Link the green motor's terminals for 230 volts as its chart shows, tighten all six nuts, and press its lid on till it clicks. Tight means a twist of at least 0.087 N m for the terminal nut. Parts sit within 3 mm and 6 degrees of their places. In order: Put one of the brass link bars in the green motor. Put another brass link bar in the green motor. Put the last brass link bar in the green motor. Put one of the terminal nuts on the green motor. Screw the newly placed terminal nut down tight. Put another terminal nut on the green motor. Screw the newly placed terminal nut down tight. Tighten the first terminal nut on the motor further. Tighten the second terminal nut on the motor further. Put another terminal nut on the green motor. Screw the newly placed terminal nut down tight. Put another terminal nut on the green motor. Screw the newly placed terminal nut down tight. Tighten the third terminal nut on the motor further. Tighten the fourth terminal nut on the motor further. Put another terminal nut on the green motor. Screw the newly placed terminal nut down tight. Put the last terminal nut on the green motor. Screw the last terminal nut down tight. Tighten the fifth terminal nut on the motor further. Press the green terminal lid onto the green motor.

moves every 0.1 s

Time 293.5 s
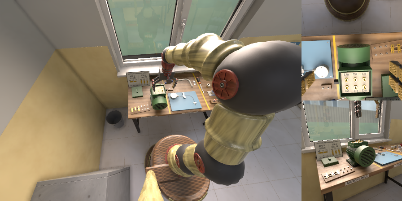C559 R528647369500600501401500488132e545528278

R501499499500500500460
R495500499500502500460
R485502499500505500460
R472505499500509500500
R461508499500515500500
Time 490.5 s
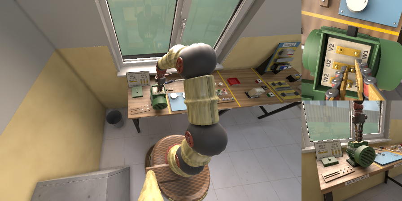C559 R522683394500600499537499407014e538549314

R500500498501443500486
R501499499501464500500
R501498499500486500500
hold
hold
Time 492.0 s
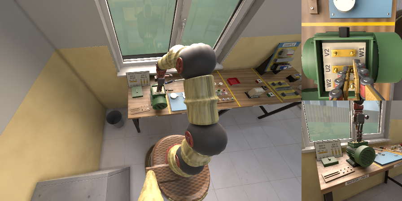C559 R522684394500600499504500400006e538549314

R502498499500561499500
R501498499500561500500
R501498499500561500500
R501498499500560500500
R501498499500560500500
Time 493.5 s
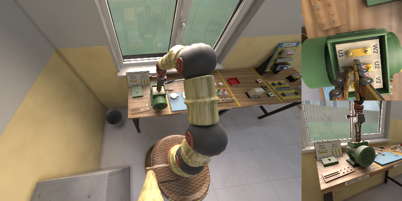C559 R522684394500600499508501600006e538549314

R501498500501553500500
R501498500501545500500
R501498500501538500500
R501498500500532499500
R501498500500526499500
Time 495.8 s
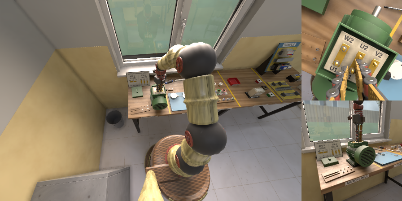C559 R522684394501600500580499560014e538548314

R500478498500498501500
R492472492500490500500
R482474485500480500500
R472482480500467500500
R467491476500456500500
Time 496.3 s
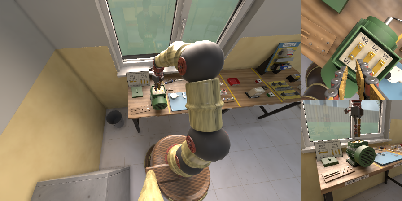C559 R515673389500600501561499579017e536543306

R466502474499451500500
R467506475500450501500
R469513476499449501500
R470517477499449501500
R472523478499450501500
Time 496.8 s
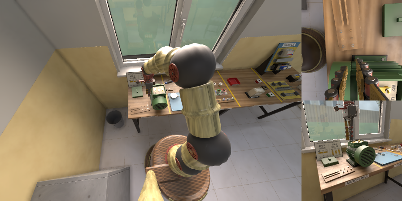C559 R498678377501600500475500597017e529543302

R474527480500450501500
R478530482500449501500
R481533484500449501500
R485536487499450502500
R488538489499450501500
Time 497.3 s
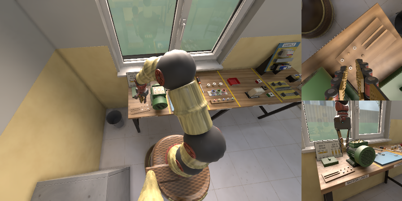C559 R486695368501600500408501540017e521549306

R491539492500452501500
R493539493500456501500
R496537494500469501500
R498532496500483501500
R500524498501493501500
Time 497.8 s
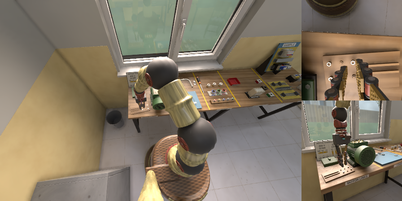C559 R483714365501600499402501479017e513560314

R501517499
R501508498
R501502498
hold
hold
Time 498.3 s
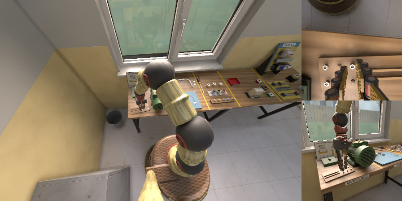C559 R482720365500600500403500475017e512563316

R501504500500501500500
R501509500500502500500
R501511499500502500500
R500507499
R501505499
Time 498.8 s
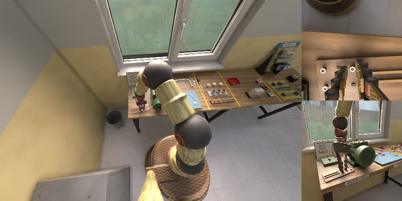C559 R482725365500600500403500477017e511566318

R501503499
hold
hold
hold
R501498499500500500483
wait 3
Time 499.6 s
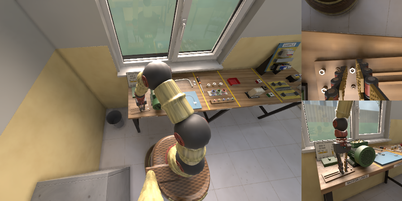C559 R482726365500600500403500477017e510567319

hold
hold
hold
hold
hold
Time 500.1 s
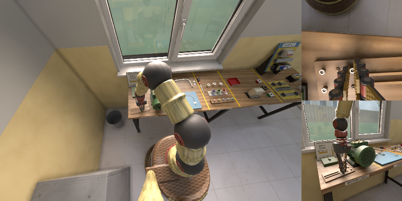C559 R482726365500600500403500477007e510567319

hold
hold
hold
R501488499
R501476500500499500500
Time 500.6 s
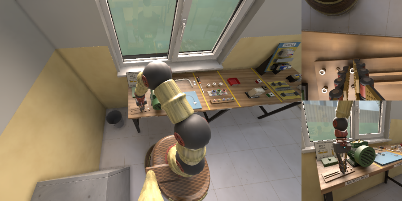C559 R482725365500600500403500477006e511566318

R503462501500493501500
R505455503500484500500
R508451506500469500500
R512451510499456500500
R516452514499450500500
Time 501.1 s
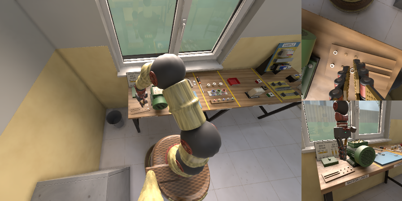C559 R485703368499600500420500440006e519553309

R519454518499448500500
R523457521500447500500
R526460523500446500500
R529465525500447500500
R531469528500447500500
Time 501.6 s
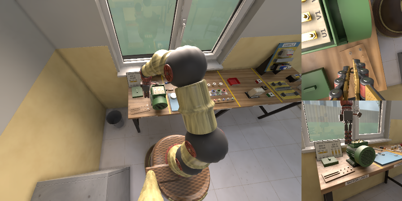C559 R495683377499600499492499400006e528545305

R534474531501447500500
R536478532501447500500
R537485532501447500500
R536492532501447500500
R531503527501447500500
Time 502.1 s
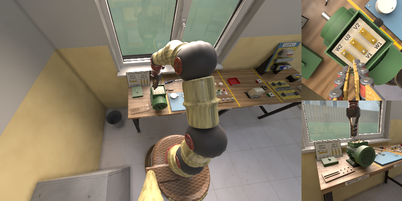C559 R514673395499600499582500443006e536546311

R525512521501449500500
R516516512501459500500
R508514505501472500500
R503508500501486500500
R501502498501495500500
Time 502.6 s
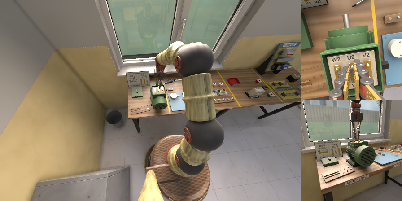C559 R521679402500600500600500502006e538550317

hold
R501498499500500500500
hold
R501499500
R501500499
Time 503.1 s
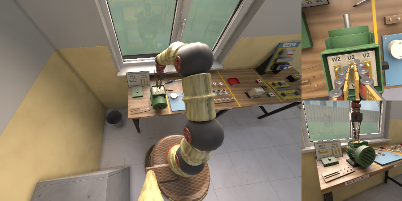C559 R521679402500600500600500503006e538550317

R501502499
R501503499
R501504499
R501504499
R501505499
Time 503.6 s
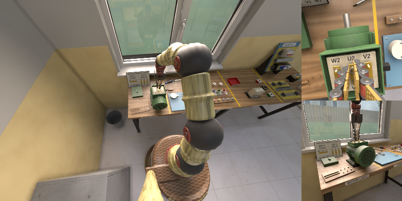C559 R521681402500600500600500502006e537551318

R501506499
R501503499
hold
hold
R501500499500511500500
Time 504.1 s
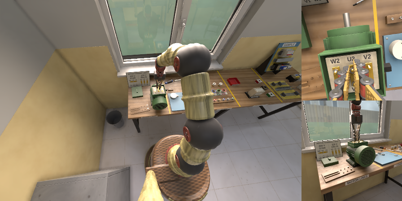C559 R521683402500600500600500501006e537552319

R501500500500525500500
R501500500500542500500
R501500500500554500500
R501500500500560499500
R501500500500561499500
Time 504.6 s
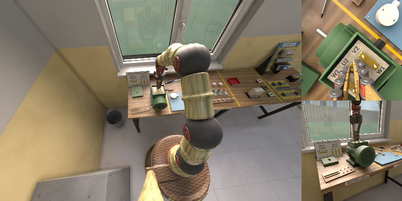C559 R521683402500600499575499434006e537552320

R501500500501562499500
R502500500501562499500
R502500500500562500500
R502500499500562500500
R501500499500562499500
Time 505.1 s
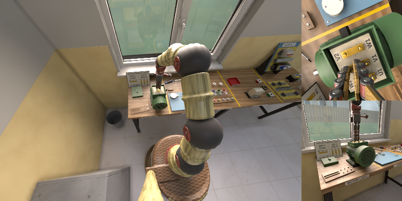C559 R522683402500600500465500406006e537552319

R501500499500562499500
R501500499500562500500
R501500499500562500500
R501500499500562499500
R501500499500562499500
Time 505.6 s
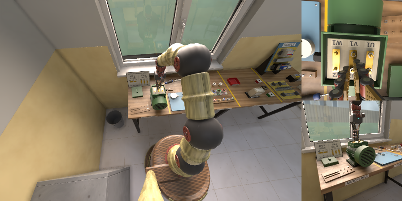C559 R522683402500600499401500489006e537552319

R501500499501562500500
R501500499501562500500
R501500499500562500500
R501500499500562499500
R501500499500562499500
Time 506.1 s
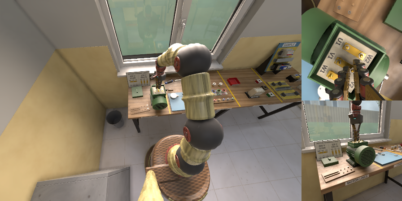C559 R522683402500600500445500583006e537552319

R500500500501562499500
R501500500501562500500
R501500500500562500500
R501500500500562499500
R501500500500562499500
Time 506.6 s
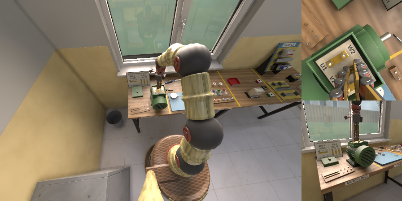C559 R521683402500600499549500587006e537552319

R501499500501562499500
R501499500501558499510
R501499500500537499508
R501499500500515500500
hold
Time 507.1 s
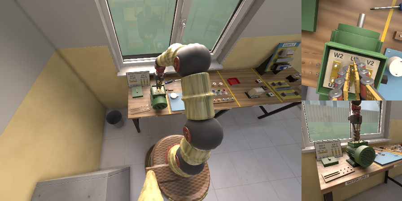C559 R521683402500600500592500539008e537552319

hold
R501498499
R501496498500496500500
R501495498500476500500
R502494499501454500500
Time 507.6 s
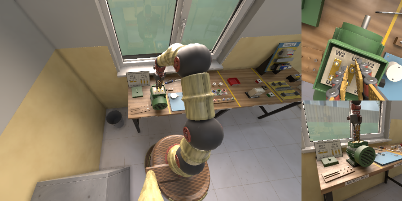C559 R521682402500600500581500558014e537551318

R502495499501442501500
R502497499500439501500
R502498499500439500500
R502498499500439500500
R501498499500439501500
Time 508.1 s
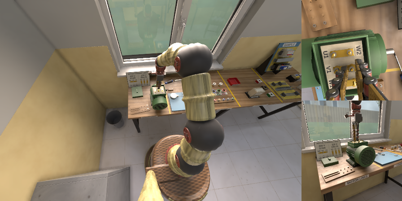C559 R522682401500600500486500599014e537551317

R501499499500439501500
R502499500500439500500
R502498499500439500500
R501498500500440501500
R501498499500440501500
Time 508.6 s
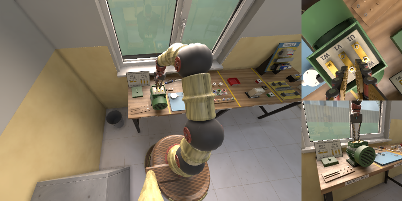C559 R522682402500600500406500534014e538551318

R501499499500439500500
R501498499500439500500
R501498500500439501500
R501498500500439501500
R501499500500439500500
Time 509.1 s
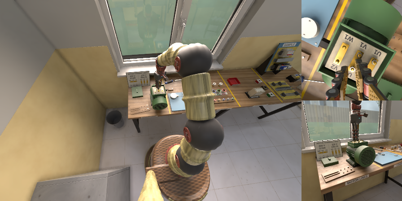C559 R522682402500600500419499441014e538551318

R500499499501439500500
R500499499500439501500
R501500499500439501500
R501501499500439501500
R501501499501439500500
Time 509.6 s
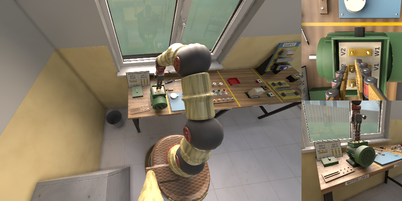C559 R521683402500600499526500404014e537552319

R500500499501440500500
R500499498500444501486
R501499498500463501500
R502499499500485500500
hold
